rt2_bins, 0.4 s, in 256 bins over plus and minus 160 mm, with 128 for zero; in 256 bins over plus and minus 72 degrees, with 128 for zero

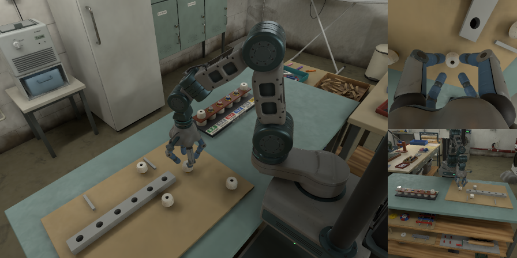R 466 195 87, 0 0 -100, 89 -46 0, 49, tips 0 -34 158, 34 0 157, 0 34 157, -34 0 158. Base. Camera -38 634 771, 56 -53 -64, -72 -69 -4

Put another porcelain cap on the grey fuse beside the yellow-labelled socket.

0 128 128 127 128 128 128 177 128 128 128 128 128 128 128 128 128 128 128 128 128 128 128
